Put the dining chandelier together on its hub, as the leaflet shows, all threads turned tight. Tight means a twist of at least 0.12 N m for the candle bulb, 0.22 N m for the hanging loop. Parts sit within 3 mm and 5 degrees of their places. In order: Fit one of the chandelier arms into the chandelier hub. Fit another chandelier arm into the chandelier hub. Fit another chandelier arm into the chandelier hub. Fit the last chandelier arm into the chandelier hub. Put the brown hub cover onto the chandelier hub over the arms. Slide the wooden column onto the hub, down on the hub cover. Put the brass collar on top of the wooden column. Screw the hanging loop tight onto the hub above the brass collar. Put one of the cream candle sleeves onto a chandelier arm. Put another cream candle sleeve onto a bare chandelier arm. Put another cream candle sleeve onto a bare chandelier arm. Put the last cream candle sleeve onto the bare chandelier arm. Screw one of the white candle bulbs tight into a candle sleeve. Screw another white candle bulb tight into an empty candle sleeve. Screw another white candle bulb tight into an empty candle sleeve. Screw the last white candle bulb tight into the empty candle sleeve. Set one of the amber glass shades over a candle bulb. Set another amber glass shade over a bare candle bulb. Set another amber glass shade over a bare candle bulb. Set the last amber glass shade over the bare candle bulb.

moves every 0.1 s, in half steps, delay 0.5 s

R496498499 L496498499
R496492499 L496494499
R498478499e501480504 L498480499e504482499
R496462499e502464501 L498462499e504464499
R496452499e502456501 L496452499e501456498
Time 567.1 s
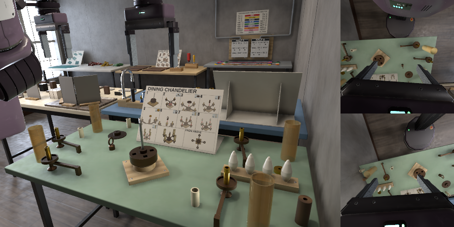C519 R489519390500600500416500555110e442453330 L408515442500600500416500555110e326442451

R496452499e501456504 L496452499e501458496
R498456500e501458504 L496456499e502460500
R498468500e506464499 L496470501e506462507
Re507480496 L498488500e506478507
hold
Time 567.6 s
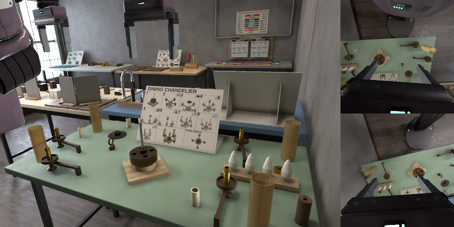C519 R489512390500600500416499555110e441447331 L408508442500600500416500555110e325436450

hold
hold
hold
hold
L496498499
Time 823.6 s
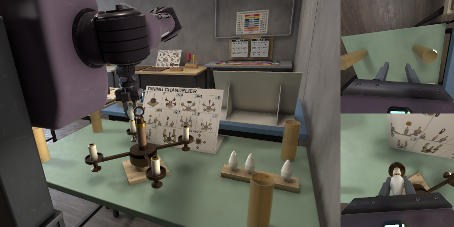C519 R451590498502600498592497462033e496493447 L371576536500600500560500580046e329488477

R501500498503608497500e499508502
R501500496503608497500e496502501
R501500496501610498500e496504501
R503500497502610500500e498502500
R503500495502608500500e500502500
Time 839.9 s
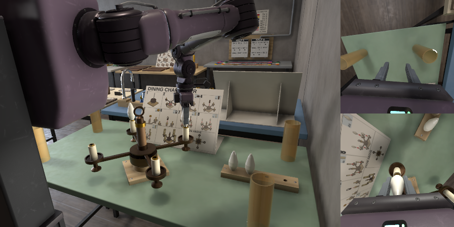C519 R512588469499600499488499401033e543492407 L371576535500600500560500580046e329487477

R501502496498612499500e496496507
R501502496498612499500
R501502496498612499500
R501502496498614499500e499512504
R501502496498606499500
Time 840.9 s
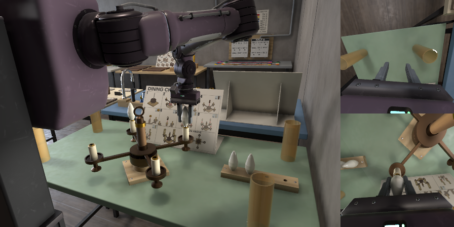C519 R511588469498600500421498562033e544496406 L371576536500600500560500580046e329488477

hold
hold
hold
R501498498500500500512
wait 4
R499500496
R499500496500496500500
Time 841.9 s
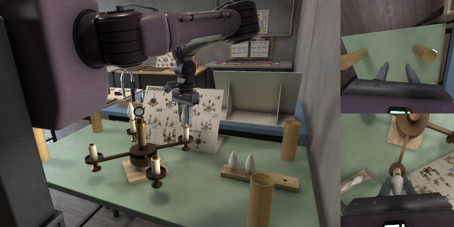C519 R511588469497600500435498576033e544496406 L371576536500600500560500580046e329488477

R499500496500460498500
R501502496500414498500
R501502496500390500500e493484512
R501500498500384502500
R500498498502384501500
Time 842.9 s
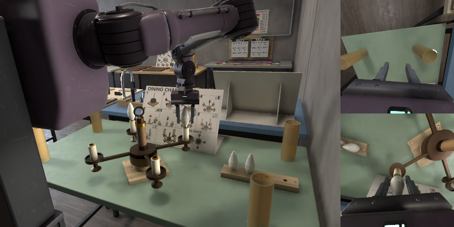C519 R512588469499600499401498488045e543493407 L371576536500600500560500580046e329488477

R500498498500384502500
R501500498502384500500
R501500498502384501500
R501498498502384501500e495496505
R500498498502384501500e497500505
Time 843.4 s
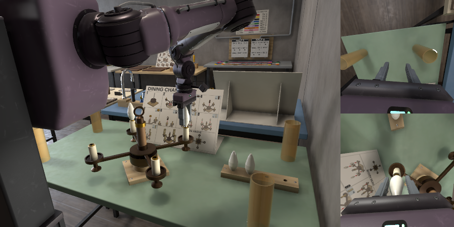C519 R511588469499600498476498403045e541487409 L371576536500600500560500580046e329488477

R499500496502384500500e499504504
R501500498502384500500
R501498498500384502500e499506504
R500498498500384502500
R501500498502384501500e497502505
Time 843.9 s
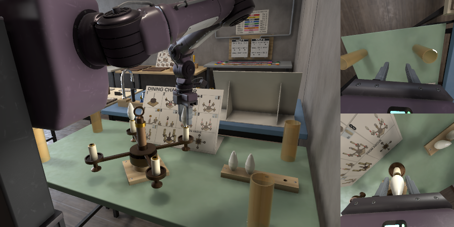C519 R511588469499600499568500427045e540485409 L371576535500600500560500580046e329488477

R501498498502382501500
R500498498502386500500e497500505
R500498498502424500500
R501500498500470500500
hold
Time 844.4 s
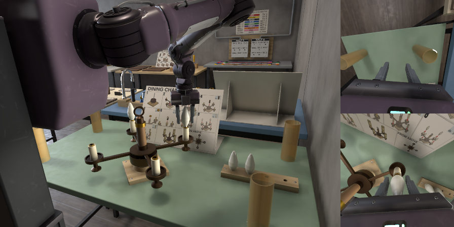C519 R511588469499600500596501527045e541485409 L371576536500600500560500580046e329488477

hold
R499498496500502500481
hold
hold
hold
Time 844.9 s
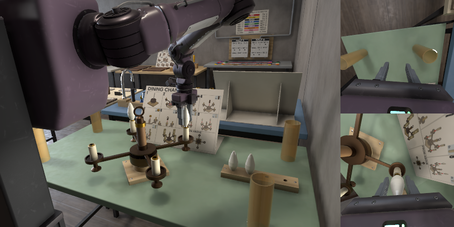C519 R512588469499600500566501575045e540484409 L371576535500600500560500580046e329488477

hold
hold
R500500498500502500492
R500500498500538500500
R500500498500584500500
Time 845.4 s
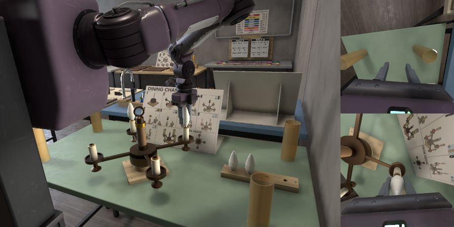C519 R511588469499600500567501574033e540484409 L371576536500600500560500580046e329488477

R501500496500610500500
R501500496500614498500
R500500498500614498500
R500500498500616498500e501516504
R501500498500616498500
R500500498500614498500
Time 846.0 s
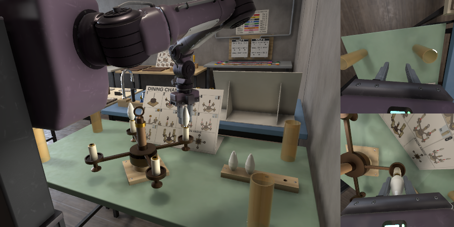C519 R512588469499600499598501520033e542488409 L371576536500600500560500580046e329488477

R499500496500614498500
R499500496500616498500e494498510
R499502496498616499500
R499500496498614499500e498504507
R499500496498614499500e494496510
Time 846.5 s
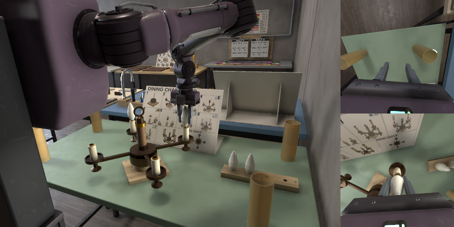C519 R512588469499600499572500430033e543493408 L371576536500600500560500580046e329488477

R499500496498616499500
R499500496498616499500e498508507
R499500496498614499500e498498507
R500500498500614498500e494498510
R500500498500616498500
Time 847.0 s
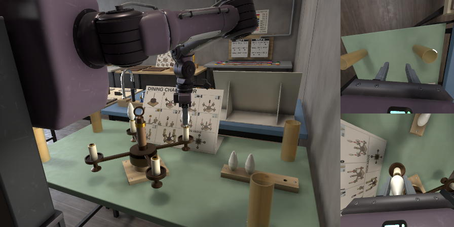C519 R512588469499600499472499404033e543493408 L371576536500600500560500580046e329488477

R500500498498616500500e496500507
R501500496500616500500
R501500496500614498500e500510502
R501500498498612499500
R501500498498576500500
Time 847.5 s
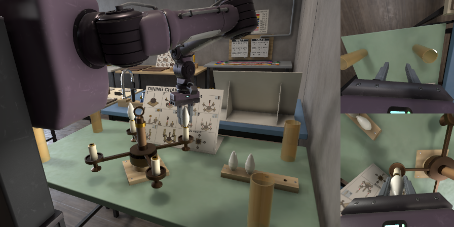C519 R511589469499600499400499492033e543494408 L371576535500600500560500580046e329488477

R501500498500530500500
hold
hold
R501500496500500500512
hold
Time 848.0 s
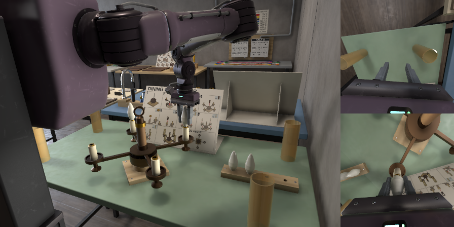C519 R511589469498600499428499570033e544496407 L371576535500600500560500580046e329487477

hold
hold
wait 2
R500498498500498500500
R500498498500462500500e494490510
R500498498502414500500
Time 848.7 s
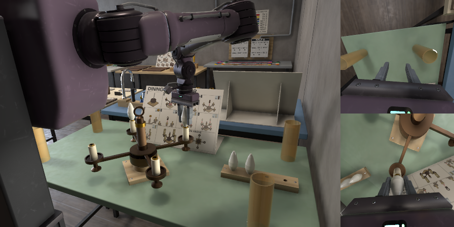C519 R511589469498600499430499572045e544496407 L371576536500600500560500580046e329487477

R500498498502390501500
R501498498502386501500e494482508
R501500498502384500500
R500498498502384500500
R500498498500386502500e491482513
R501500498500384502500
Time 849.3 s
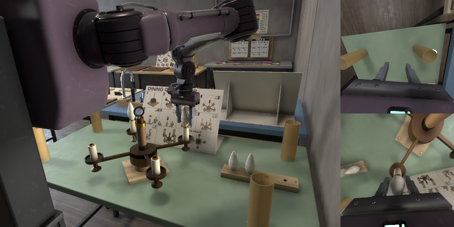C519 R511589469499600499407499537045e543494407 L371576536500600500560500580046e329488477

R501498498502384500500e490480511
R499500496502384500500
R500498498502384501500e488478511
R501498498500386502500e494490508
R501498498500386500500
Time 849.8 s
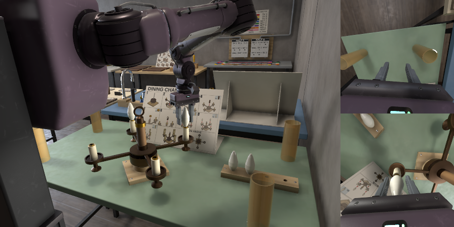C519 R511589469499600499424498435045e542489409 L371576536500600500560500580046e329487477

R501500498502384500500e497500505
R500498498502384501500e499502502
R499500496500384502500
R501498498502384501500e500506502
R501498498502384501500
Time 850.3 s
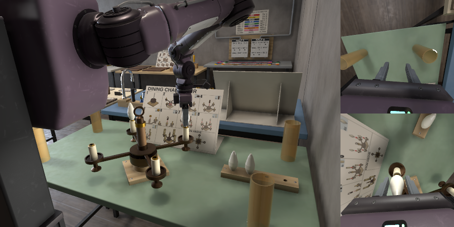C519 R511589469499600499523499403045e540485410 L371576535500600500560500580046e329488477

R501500496502386501500e500508502
R500500498502386501500
R500500498500384500500e499504504
R501498498502388500500
R501498498500424500500
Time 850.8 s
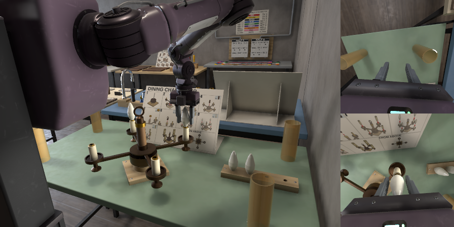C519 R511589469499600500597501476045e541485410 L371576536500600500560500580046e329488477

R501498498500470500500
hold
hold
R500498498500500500481
hold
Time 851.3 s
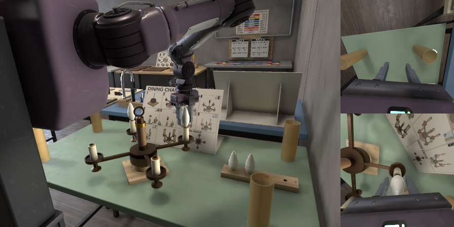C519 R512589469499600500570501572045e540484410 L371576536500600500560500580046e329488477

hold
hold
R499500496
hold
R499500496500504502492
R499500496500540500500
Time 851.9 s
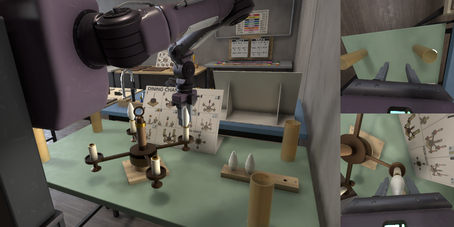C519 R511589469499600500565501576034e540484410 L371576536500600500560500580046e329488477

R499500496500584500500
R501500496500610500500
R501500496500616500500
R500500498500616498500
R500500498498616499500e498516509
R500500498498616499500
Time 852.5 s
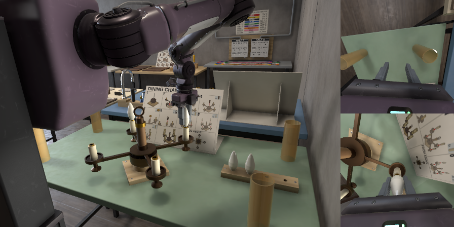C519 R511589469499600500585501553033e541486409 L371576536500600500560500580046e329488477

R499500496500614498500
R501500496500616498500
R501502496500616498500e499502504
R500502498498616499500e496496509
R500500498498616499500
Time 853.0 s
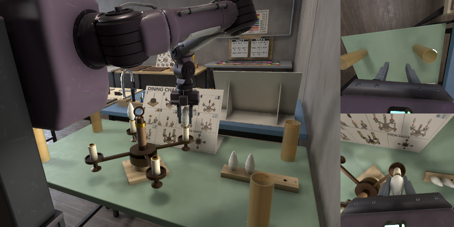C519 R511589469499600499591501458033e543492408 L371576535500600500560500580046e329488477

R499500496498616499500e494500510
R499500496500614498500e497494505
R499500496500614498500
R499500496498616499500e498502507
R501502496498616499500e494496510
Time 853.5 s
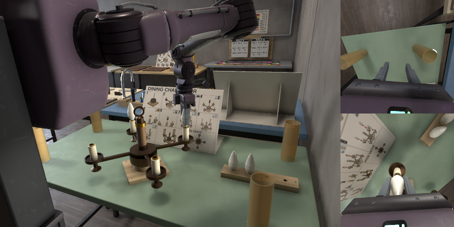C519 R511589469499600499505499400033e543494408 L371576535500600500560500580046e329488477

R500502498498616499500
R500500498498616499500e499500504
R499500496500616498500e496496507
R501500496500614498500
R501500496500612498500
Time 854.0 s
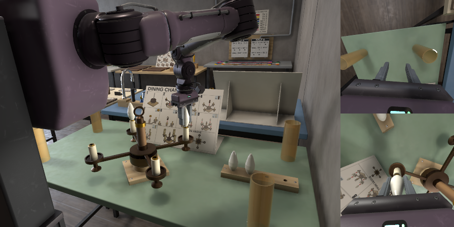C519 R511589469499600499414498449033e543494408 L371576535500600500560500580046e329488477

R501500496500576500500
R501502498500532500500
hold
hold
R499500496500498500512
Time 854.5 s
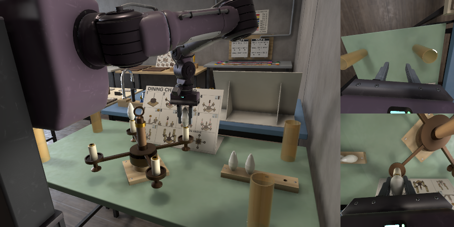C519 R511589469498600499415499552033e544496407 L371576536500600500560500580046e329488477

hold
hold
hold
hold
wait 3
R501498498500498500500
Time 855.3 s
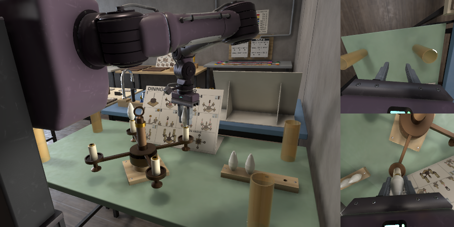C519 R511589469498600500430499571033e544497407 L371576536500600500560500580046e329488477

R502498500500462500500e493488512
R502498500500416500500
R500498498502392501500
R499500496502386501500e492482510
R501500496502386500500
R501498498502386500500
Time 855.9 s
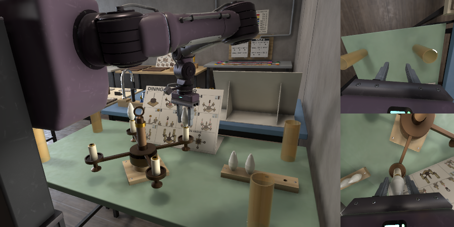C519 R511589469498600499417499555045e544496407 L371576535500600500560500580046e329488477

R500498498500386502500
R500498498500386502500e491482513
R501498498502386501500
R501500498502386500500e490480511
R501500498502384500500
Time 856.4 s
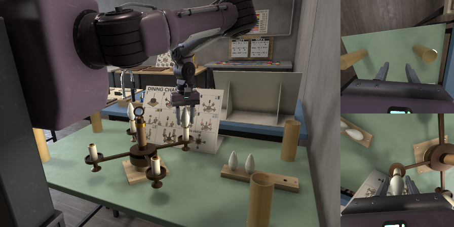C519 R511589469499600499407499463045e543491408 L371576535500600500560500580046e329488477

R500498498502384501500
R499498496500386502500e497498505
R499498496502386500500
R501500498502386501500e497500505
R501500498500386502500
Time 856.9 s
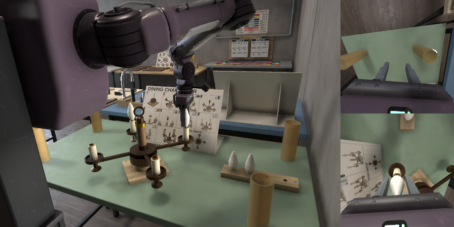C519 R512589469500600499489499401045e541486410 L371576535500600500560500580046e329488477

R501498498502386500500e499508504
R500498498502386501500
R501500496500386502500e500506502
R501498498502386501500
R500500498502386501500
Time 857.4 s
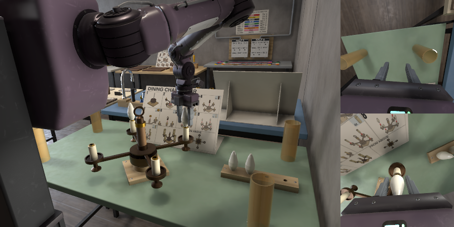C519 R512589469499600499588500453045e540485410 L371576536500600500560500580046e329488477

R500498498502388500500e499504504
R500498498502424500500
R501500498500470500500
hold
hold
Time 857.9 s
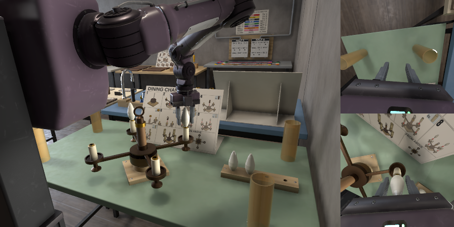C519 R511589469499600500589501546045e540484410 L371576535500600500560500580046e329488477

R499498496500502500481
hold
hold
R501500498
hold
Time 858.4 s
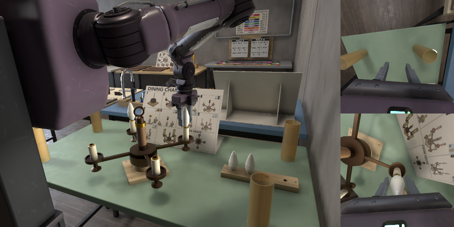C519 R511589469499600500568501573045e541485410 L371576536500600500560500580046e329488477

hold
R501498498500502500492
R501498498500536500500
R501500498500578500500
R501500498500600500500
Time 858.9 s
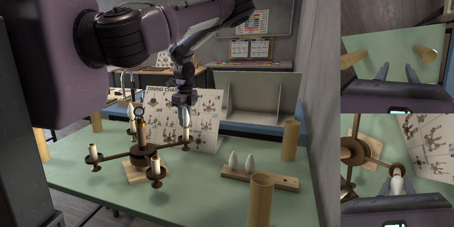C519 R511589469499600500568501573033e541485410 L371576535500600500560500580046e329488477

R499500496500604498500
R500500498500606498500e501514504
R500500498500606498500
R500500498500606498500
R499500496500606498500
R499500496500606498500
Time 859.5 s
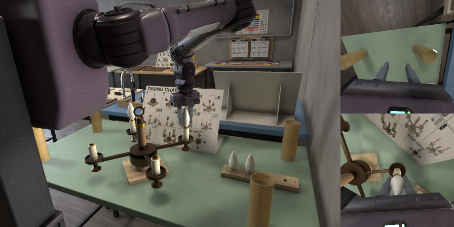C519 R511589469499600499600501504033e542490409 L371576535500600500560500580046e329488477

R499500496500606498500e499510504
R499500496500606498500e494494510
R499500496498604499500
R500500498498604499500e498506507
R500500498500606500500e497496505
